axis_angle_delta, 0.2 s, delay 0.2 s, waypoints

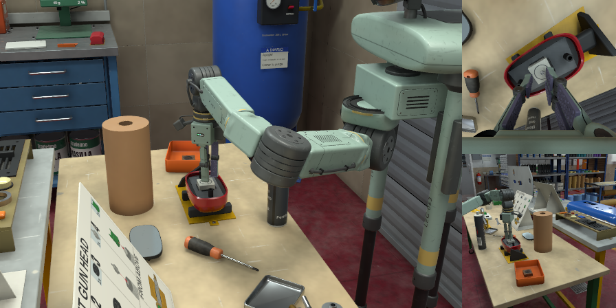R 594 -140 107, -1 0 -100, -49 -87 0, 24. Base. Camera 805 1086 690, -20 -90 -39, -98 21 1

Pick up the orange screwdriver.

position: 2.5 8.9 0.9; rotation: 0.52 0.41 -0.75 7.7; gripper: 4.6
base: 0.0 0.1 0.0
